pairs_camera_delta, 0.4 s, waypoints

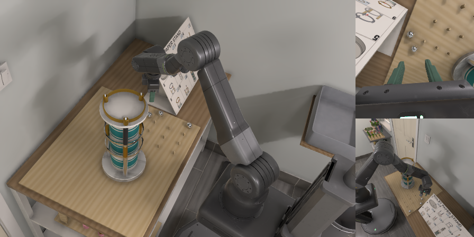R -117 -104 1590, -12 63 76, 12 77 -62, 46. Base. Camera 2066, 11 -63 -76

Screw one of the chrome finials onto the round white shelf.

position x=-17 y=+86 z=+105 rotation rx=+0.1 ry=+0.0 rz=+0.2 | base forward=+0 left=+0 turn_left=+0.0
